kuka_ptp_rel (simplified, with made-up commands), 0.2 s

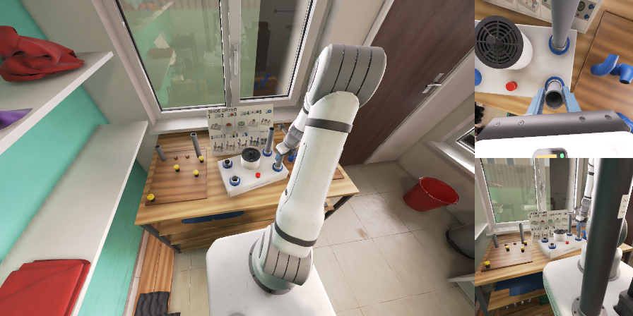R joints 29 27 120 23 26 -69, 501 -200 164, 22 8 -97, 34 -94 0, 36. Torso joints 521. Base. Head -12 49. Camera 0 134 790, 65 -13 -75, -20 -98 0

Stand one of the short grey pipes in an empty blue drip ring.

PTP_REL {A1 0.01, A2 -0.04, A3 0.05, A4 0.02, A5 -0.02, A6 -0.03}
GRIP(43.8)
